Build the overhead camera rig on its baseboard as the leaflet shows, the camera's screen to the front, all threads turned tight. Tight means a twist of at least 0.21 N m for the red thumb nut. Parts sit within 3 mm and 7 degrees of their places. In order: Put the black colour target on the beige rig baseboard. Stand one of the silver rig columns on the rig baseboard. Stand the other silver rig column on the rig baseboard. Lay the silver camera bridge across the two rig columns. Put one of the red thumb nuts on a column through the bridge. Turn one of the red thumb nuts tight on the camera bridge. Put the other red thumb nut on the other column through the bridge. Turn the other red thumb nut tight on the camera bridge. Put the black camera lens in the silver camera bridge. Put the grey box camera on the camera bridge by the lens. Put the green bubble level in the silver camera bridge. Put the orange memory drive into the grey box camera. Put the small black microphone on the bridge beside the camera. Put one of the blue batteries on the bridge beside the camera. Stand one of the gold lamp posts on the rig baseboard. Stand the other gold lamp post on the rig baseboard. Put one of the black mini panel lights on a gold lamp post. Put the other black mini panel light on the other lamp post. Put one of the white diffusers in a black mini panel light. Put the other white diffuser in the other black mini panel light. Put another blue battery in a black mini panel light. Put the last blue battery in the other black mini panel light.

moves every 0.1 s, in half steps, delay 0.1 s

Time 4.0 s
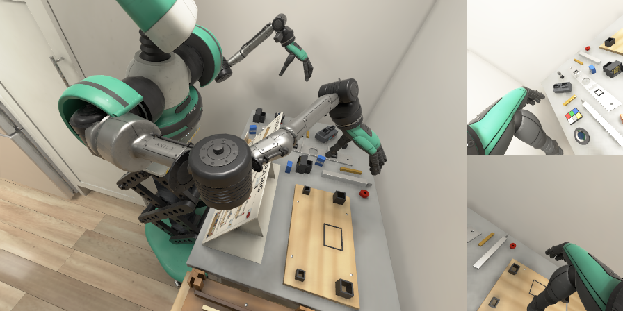C546 R583610356500600501594501467096t515488623i521606624m504606625r487607622l472604602e495567307 L569607481499600500406499534096t515512623i521394624m504394625r487393622l472396602e485614506

hold
R498494500 L500494500
R498482500e496480502 L498484500e504492494
R498466500e494460506 L498468500e505480492
R500452500500500498500e491444509 L498454500500500498500e505466492
R498446500e491444509 L498446500e506456496
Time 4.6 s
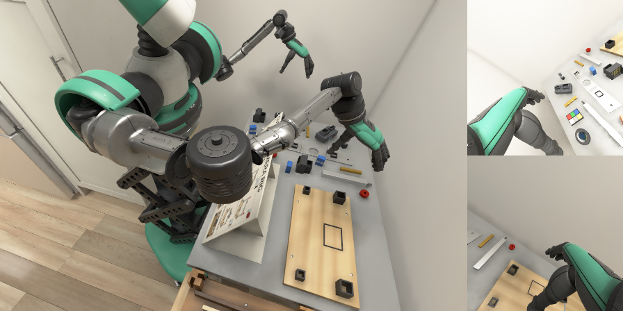C546 R583605356500600501594501467096t515488623i521606624m504606625r487607622l472604602e494563308 L569603481499600500406499534096t515512623i521394624m504394625r487393622l472396602e486612506

R498446500e491446509 L498446500e504454496
R500450500e493446510 L500450500e502454498
R500458500e493450510 L502456498e500458498
R500458500e493454508 L502458498e500458498
R500458500e495454508 L500458500e498458498
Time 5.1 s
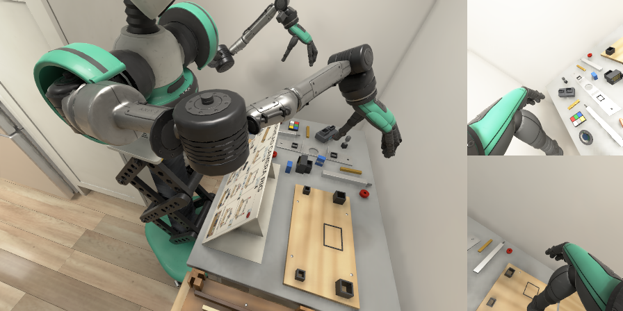C546 R583592356500600501594500467096t515488623i521606624m504606625r487607622l472604602e492549310 L569590481500600500406500534096t515512623i521394624m504394625r487393622l472396602e487600505

R500458500e495454508 L498460500e498458496
R500460500e495452508 L500458500e500458496
R500460500e496452506 L500458500e500458496
R500460500e496454506 L500458500e500458496
R500460500e498454506 L500458498e500458496
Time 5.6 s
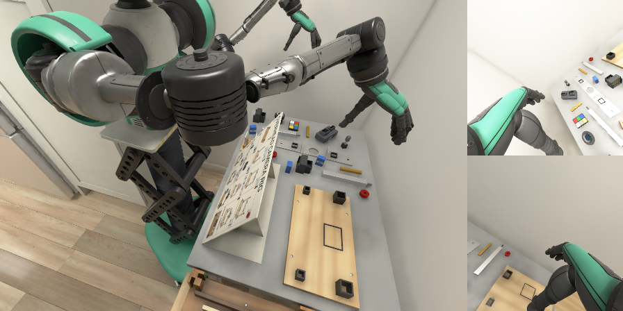C546 R583581356500600501594500467096t515488623i521606624m504606625r487607622l472604602e491537312 L569579482500600500406500534096t515512623i521394624m504394625r487393622l472396602e487589504

R500464498e498456506 L500464498e498462494
R500476498e498464504 L500476500e497472492
R500490500 L500490500500500502500e498486494
hold
hold
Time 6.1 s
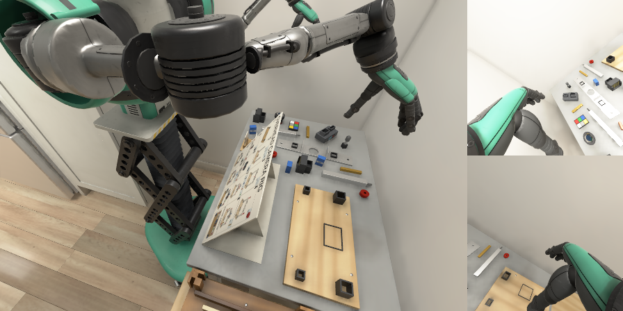C546 R583575356500600501594500467096t515488623i521606624m504606625r487607622l472604602e490527312 L569573481499600500406499534096t515512623i521394624m504394625r487393622l472396602e487581503

hold
hold
hold
L496506500500500502500
L490532499499500508500
L480566501501498520500
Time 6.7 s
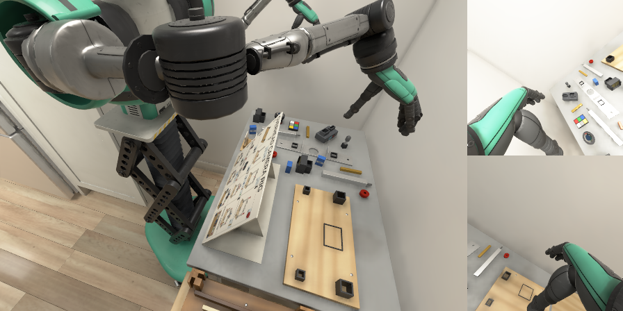C546 R583575356500600501594500467096t515488623i521606624m504606625r487607622l472604602e490528312 L569573481498600500406499534096t515512623i521394624m504394625r487393622l472396602e487581503

L466600502502496530500e466518500
L446628504503494540500e450520503
L421652507505494550500e436522502
L393664511506494557500e426522497
L367668515508492561500e414518498
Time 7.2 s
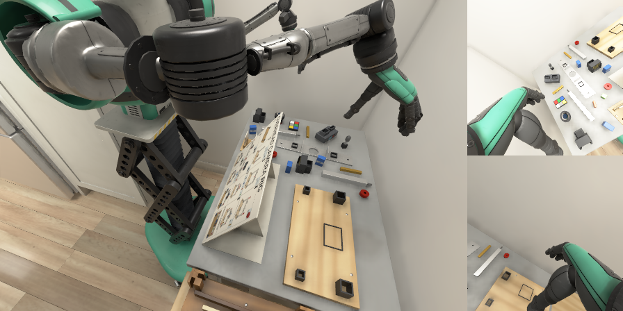C546 R583575356500600501594500467096t515488623i521606624m504606625r487607622l472604602e490528312 L557601482470595501409471530096t515512623i521394624m504394625r487393622l472396602e476587502

L340660519508490565500e406510498
L320644522510490567500e402500499
L308622523510490565500e400490497
L306598523510490561500e404484498
L312572521510490555500e412476496
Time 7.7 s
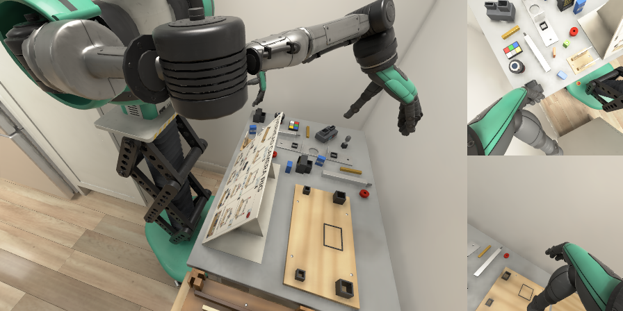C546 R583575356500600501594500467096t515488623i521606624m504606625r487607622l472604602e490528312 L513639488423564503438424520096t515512623i521394624m504394625r487393622l472396602e452588501

L328548518511492549500
L355528516509492543500
L389516513506494532500
L425508507505496520500
R500500500500500502500 L462502503503500510500
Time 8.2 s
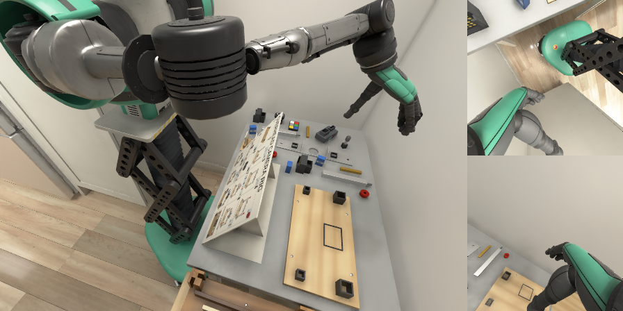C546 R583575356500600501594500467096t515488623i521606624m504606625r487607622l472604602e490528312 L471650492404528499472404509096t515512623i521394624m504394625r487393622l472396602e433582500

L488500501502500504500
hold
hold
L502498500
hold
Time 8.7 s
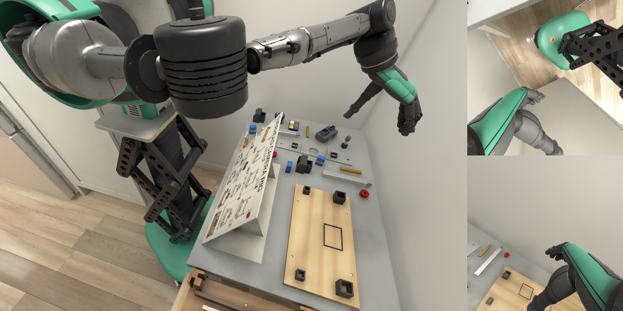C546 R583575356499600501594501467096t515488623i521606624m504606625r487607622l472604602e490527313 L466650493403523499477403508096t515512623i521394624m504394625r487393622l472396602e431581500

L502498500
L502498500
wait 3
L500502498
L502514498498498498500
L506532498494496494500
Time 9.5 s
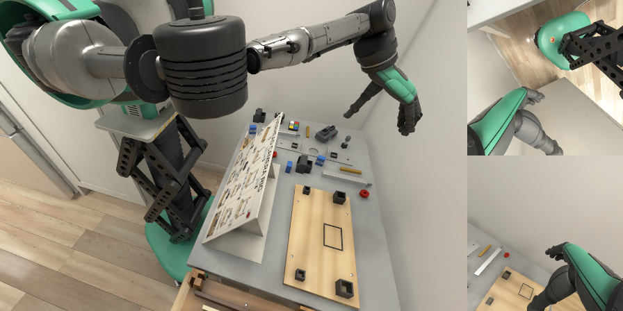C546 R583575356499600501594501467096t515488623i521606624m504606625r487607622l472604602e490527313 L466650493403523499477403508096t515512623i521394624m504394625r487393622l472396602e431581500

L510552497493494491500
L513570493493494487500
L515586489491494485500
L515600485491494483500
L515614479491494479500
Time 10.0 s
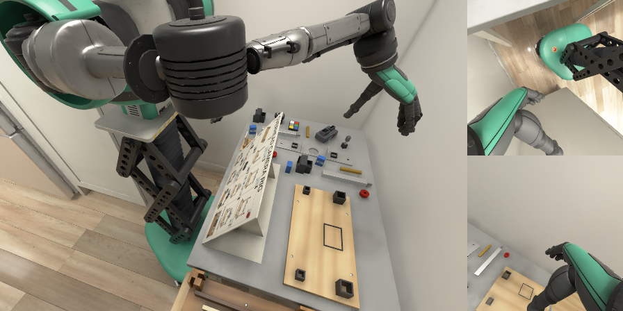C546 R583575356499600501594501467096t515488623i521606624m504606625r487607622l472604602e490527313 L470670491406532491467407513096t515512623i521394624m504394625r487393622l472396602e435589495

L514624471492496477500e523548455
L512630465492500477500
L511632457494504478500
L509630451496508476500
L508626444498512476500
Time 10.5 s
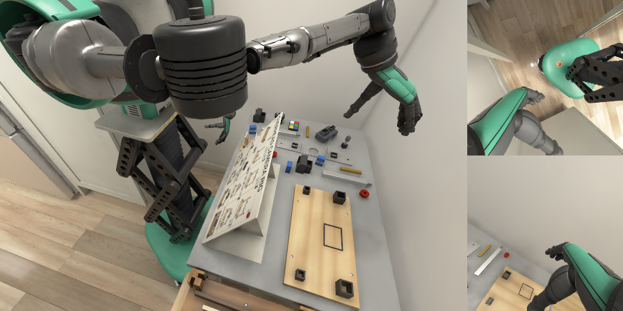C546 R583575356499600501594501467096t515488623i521606624m504606625r487607622l472604602e490527313 L473700483412546488452414519096t515512623i521394624m504394625r487393622l472396602e443599486

L504618442500516476500
L504608440500520476500
L504594440502524476500
L506582444504526476500
L505568450503526478500
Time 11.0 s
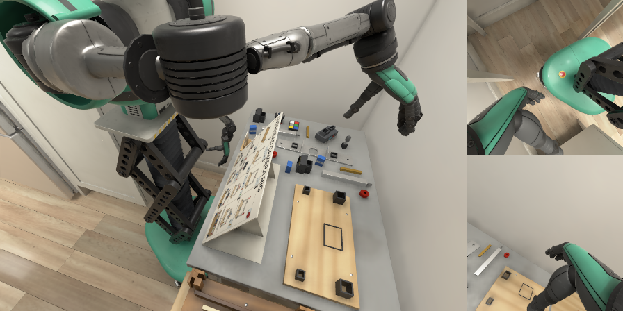C546 R583575356499600501594501467096t515488623i521606624m504606625r487607622l472604602e490527313 L474729470421562502441424529096t515512623i521394624m504394625r487393622l472396602e456608471

L507554454503528480500
L511542461505528482500
L512534469505526482500
L512524477505522484500
L509516485503518488500
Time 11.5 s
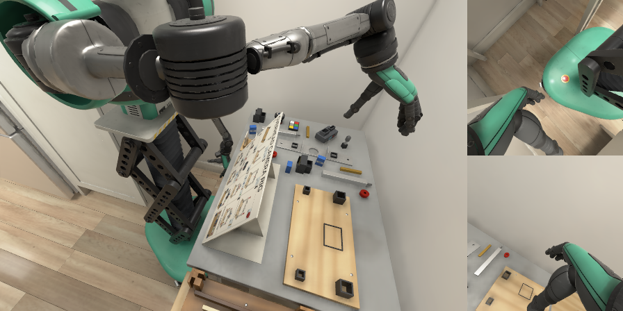C546 R583575356499600501594501467096t515488623i521606624m504606625r487607622l472604602e490527313 L477741461435573521438433540096t515512623i521394624m504394625r487393622l472396602e468611459

L507510488503512492500
L506506494502508496500
L502502496500504498500
hold
L498500500
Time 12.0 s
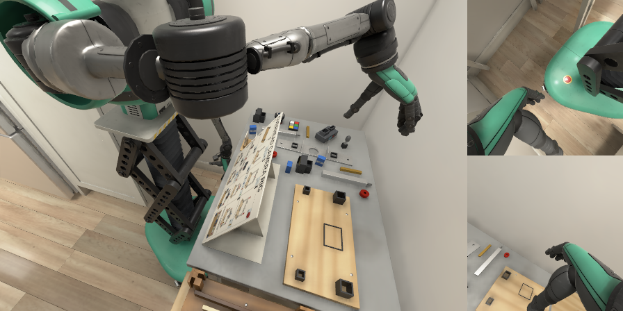C546 R583575356499600501594501467096t515488623i521606624m504606625r487607622l472604602e490527313 L478744459440575528439435545096t515512623i521394624m504394625r487393622l472396602e472611455

hold
hold
hold
Ri501500500m501500500r500484501l500495502
Ri502500500r500456492l502471507
Rm502500500r502437465l506442492
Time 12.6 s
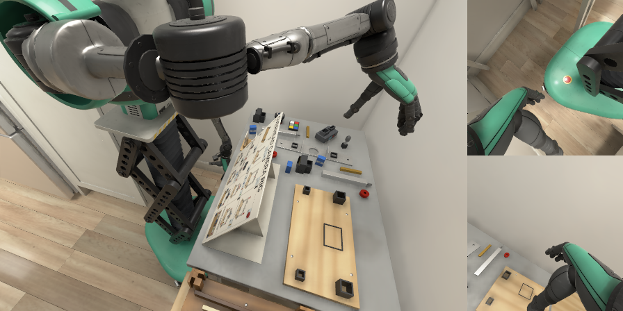C546 R583575356499600501594501467096t515488623i522605624m504606625r487598623l472601604e490527313 L478744459440575528439435545096t515512623i521394624m504394625r487393622l472396602e472611455

Ri502500500r503451448l507441464
Rr503477456l505465455
Rl501492466
Rr500500495l500500486
Rr500500496l500500494
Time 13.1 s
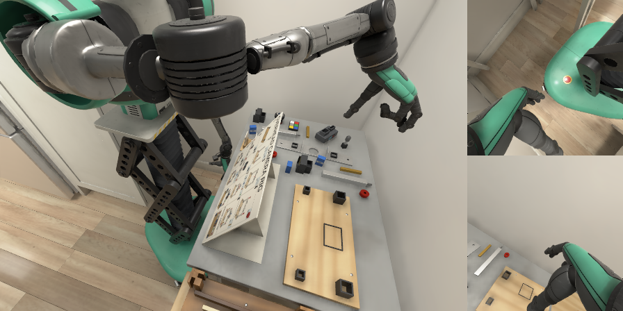C546 R583575356499600501594501467096t515488623i524605624m506606625r491540570l478539564e490527313 L478744459440575528439435545096t515512623i521394624m504394625r487393622l472396602e472611455

R488500503
R469502508t500502501i500496501m500498500
R447502514t500507501i500492501m500493500
R431502519t500510501m500489500
R416502524t500507501i500495500m500495500
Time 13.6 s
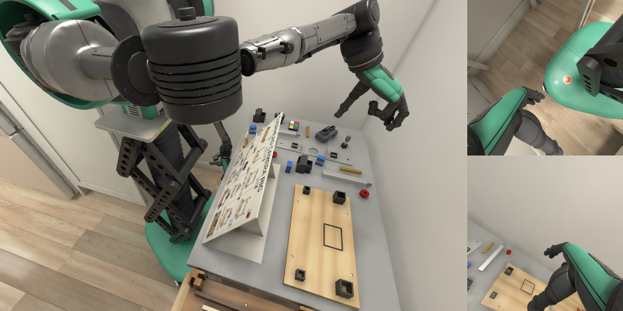C546 R575576358500600501594501467094t515492624i524599626m506602625r490540566l478539560e488527309 L478744460440575528439435545096t515512623i521394624m504394625r487393622l472396602e472611455

R408504528500500500500t500504500i500497500m500495500
R404506530t500506501i500497500r500500499
R404506530t500501500i500499500m500499500
R408504528m500499500
R418498527
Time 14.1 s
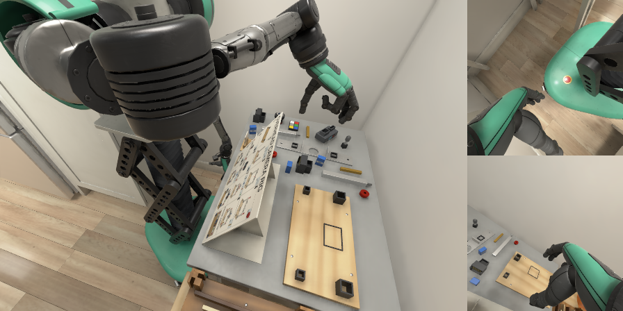C546 R552577365501600501594500467081t515500625i524595625m506596625r490540566l478539560e482525300 L478744460440575528439435545096t515512623i521394624m504394625r487393622l472396602e472611455

R439492520
R459488513
R480490507
hold
hold
